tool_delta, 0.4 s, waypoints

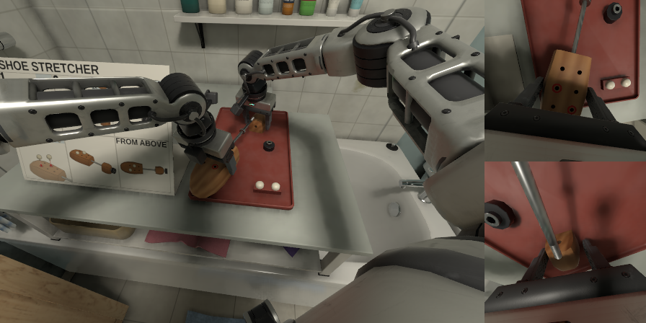R 52 397 565, 12 97 23, -89 0 45, 66. L -64 354 335, 14 96 26, 89 0 -46, 81. Base. Head -26 46. Camera 426, 0 72 69, 100 0 0

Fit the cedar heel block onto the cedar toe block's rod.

R500501506497500489500 L500500499500500500490 B500500500 E500500
